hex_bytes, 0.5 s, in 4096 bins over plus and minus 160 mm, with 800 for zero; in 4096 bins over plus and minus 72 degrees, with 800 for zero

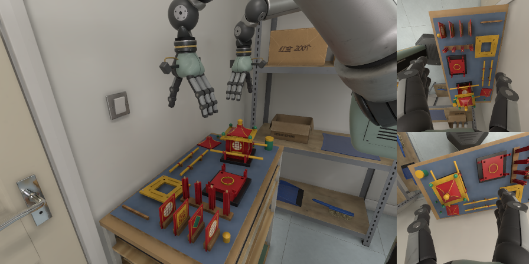R 176 188 856, 0 100 0, -63 0 -77, 126, tips 0 -75 145, 23 74 147, 0 74 147, -23 74 147. L -34 159 581, 0 100 0, -78 0 63, 126, tips 0 76 145, 23 -74 147, 0 -74 147, -23 -74 147. Base. Camera 556, -2 39 92, 100 5 0

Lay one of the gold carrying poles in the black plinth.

80A8087FA8008008000008008008008008008008008008008008008008097F67FC80080080000080080080080080080080080080080080080099D79A8FC
